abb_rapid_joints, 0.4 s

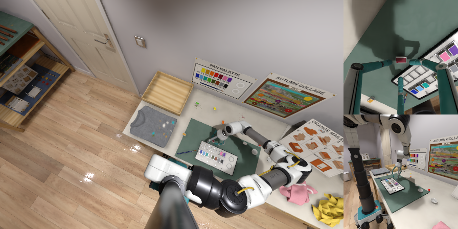R joints 68 52 -109 95 -94 55 29, 371 -189 843, -17 17 -97, -96 -24 12, 51, tips 0 -32 200, 28 16 199, -28 16 199. Torso joints 540. Base. Camera 26 13 2039, 33 15 -93, 40 -92 -1
MoveAbsJ [67.6,52.2,-108.9,94.9,-93.6,55.2,28.5], vmax, fine, tool0;
g_MoveTo 51.4;
Set_thumb [0.0,-32.3,199.8];
Set_index [27.8,16.0,199.5];
Set_middle [-27.6,16.0,199.3];
Set_torso [540.2];
Set_base [0.0,0.0,0.0];

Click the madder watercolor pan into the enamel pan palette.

MoveAbsJ [66.7,51.9,-109.0,93.7,-93.7,54.5,27.9], vmax, fine, tool0;
g_MoveTo 48.9;
Set_thumb [0.0,-30.3,199.8];
Set_index [25.8,15.0,199.5];
Set_middle [-25.6,15.0,199.3];
